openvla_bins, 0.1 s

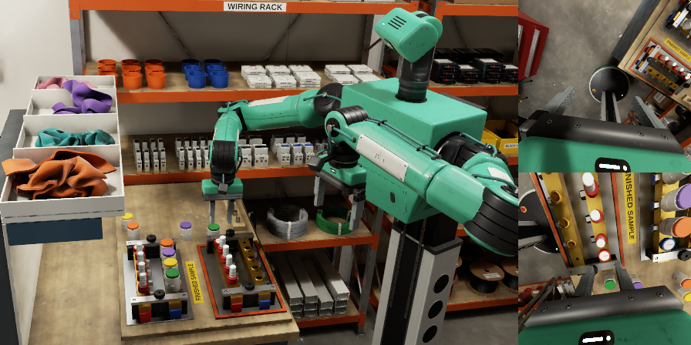R -112 135 1760, -7 90 42, -97 4 -24, 40. L 170 87 1339, -6 90 43, -55 -39 74, 110. Base. Camera 1039, 6 -90 -43

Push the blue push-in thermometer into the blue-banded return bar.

128 128 128 128 128 128 92 128 128 128 128 128 128 255 128 128 128
